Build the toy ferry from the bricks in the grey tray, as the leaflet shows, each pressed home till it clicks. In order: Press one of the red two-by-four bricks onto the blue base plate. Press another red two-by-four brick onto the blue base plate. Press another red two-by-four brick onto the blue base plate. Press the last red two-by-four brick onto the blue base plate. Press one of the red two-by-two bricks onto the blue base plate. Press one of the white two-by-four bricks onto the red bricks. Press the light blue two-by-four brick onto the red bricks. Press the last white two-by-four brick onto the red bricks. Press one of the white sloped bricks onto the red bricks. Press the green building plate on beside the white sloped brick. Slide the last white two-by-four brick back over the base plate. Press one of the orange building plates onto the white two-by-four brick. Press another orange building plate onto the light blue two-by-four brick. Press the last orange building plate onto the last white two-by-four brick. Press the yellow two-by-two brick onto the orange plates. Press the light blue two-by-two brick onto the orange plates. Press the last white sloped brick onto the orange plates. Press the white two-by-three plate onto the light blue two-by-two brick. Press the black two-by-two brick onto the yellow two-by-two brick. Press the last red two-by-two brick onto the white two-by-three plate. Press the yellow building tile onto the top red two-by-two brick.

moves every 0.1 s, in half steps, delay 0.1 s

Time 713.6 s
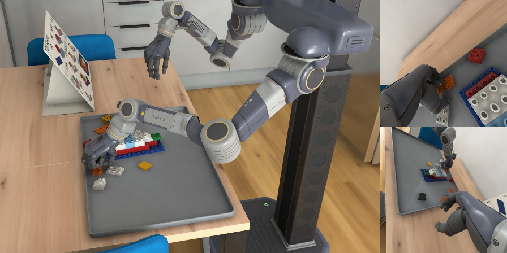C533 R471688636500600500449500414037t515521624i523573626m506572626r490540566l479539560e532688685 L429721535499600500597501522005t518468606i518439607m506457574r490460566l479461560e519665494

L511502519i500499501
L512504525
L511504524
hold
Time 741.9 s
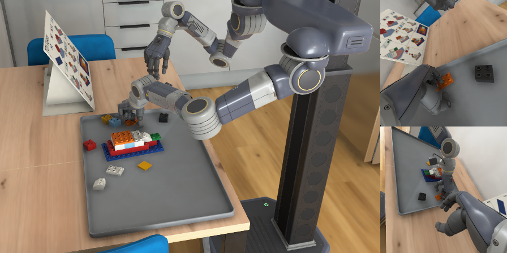C533 R471688636500600500449500414037t515521624i523573626m506572626r490540566l479539560e532688685 L450721600500600500553500415013t517473607i517433608m506456575r490460566l479461559e507660514

L501482498
hold
L503496499
hold
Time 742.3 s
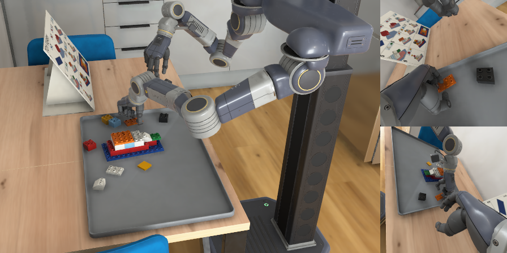C533 R471688636500600500449500414037t515521624i523573626m506572626r490540566l479539560e532688685 L450718600500600500553500415013t517473607i517433608m506456575r490460566l479461559e507659513

hold
L497496508t500502500i500498500
L492492516
L489490519
L490492515
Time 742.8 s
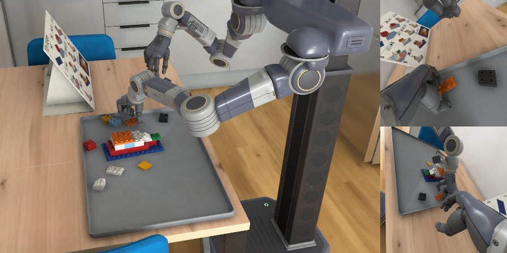C533 R471688636500600500449500414037t515521624i523573626m506572626r490540566l479539560e532688685 L449717602500600500553500415015t517474607i517432608m506456575r490460566l479461559e506658515

L494494508
hold
hold
hold
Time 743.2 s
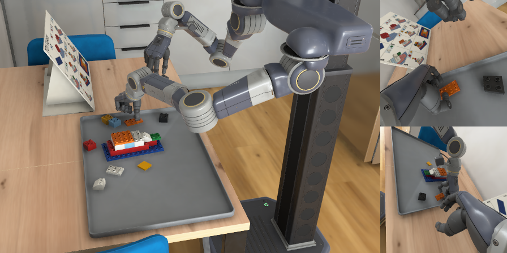C533 R471688636500600500449500414037t515521624i523573626m506572626r490540566l479539560e532688685 L447716604500600500553500415016t517475607i517431608m506456575r490460566l479461559e505658518

hold
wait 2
L503512499500502500500
L503524499500506500500
L503522499
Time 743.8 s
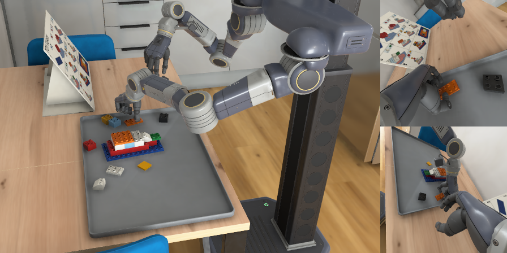C533 R471688636500600500449500414037t515521624i523573626m506572626r490540566l479539560e532688685 L447718604500600500552500415016t517475607i517431608m506456575r490460566l479461559e505658518

L503516499
L501508498
L503502499
hold
